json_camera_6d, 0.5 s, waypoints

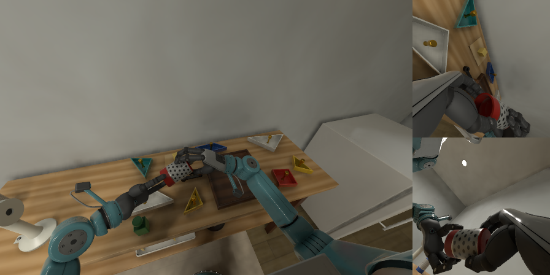R -74 92 440, -95 26 17, -30 -72 -63, 52, tips 15 11 124, 21 79 125, 4 77 125. L -130 125 429, 84 -51 19, 5 -27 -96, 51, tips 15 -14 125, 21 -79 125, 4 -80 125. Base. Head -14 41. Camera 583, 0 -75 -66
{"right": {"position": [-0.074, 0.092, 0.440], "rotation": [0.042, 0.650, -0.759, -0.302, -0.715, -0.630], "gripper": 0.052, "thumb": [0.015, 0.011, 0.124], "index": [0.021, 0.079, 0.125], "middle": [0.004, 0.077, 0.125]}, "left": {"position": [-0.130, 0.125, 0.429], "rotation": [-0.537, -0.821, 0.196, 0.054, -0.266, -0.963], "gripper": 0.051, "thumb": [0.015, -0.014, 0.125], "index": [0.021, -0.079, 0.125], "middle": [0.004, -0.080, 0.125]}, "base": [0.000, 0.000, 0.000], "head": [-0.245, 0.716]}

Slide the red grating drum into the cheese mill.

{"right": {"position": [-0.075, 0.092, 0.439], "rotation": [0.042, 0.649, -0.759, -0.303, -0.716, -0.629], "gripper": 0.037, "thumb": [0.018, 0.035, 0.120], "index": [0.020, 0.062, 0.122], "middle": [0.004, 0.071, 0.124]}, "left": {"position": [-0.130, 0.125, 0.428], "rotation": [-0.537, -0.821, 0.195, 0.056, -0.265, -0.963], "gripper": 0.037, "thumb": [0.019, -0.051, 0.114], "index": [0.020, -0.055, 0.120], "middle": [0.004, -0.066, 0.122]}, "base": [-0.036, 0.149, 0.071], "head": [-0.244, 0.716]}
